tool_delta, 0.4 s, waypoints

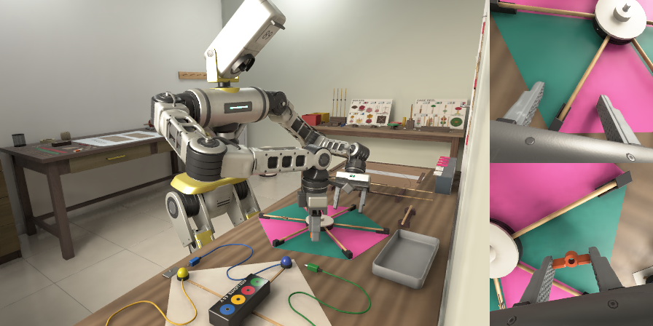R 177 386 759, 0 100 0, -8 0 -100, 47. L 337 403 961, -31 80 -52, -86 0 51, 72. Base. Camera 419, -1 24 97, 100 3 0

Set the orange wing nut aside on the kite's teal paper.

R501499517500500500515 L492502509500498500500 B500500500
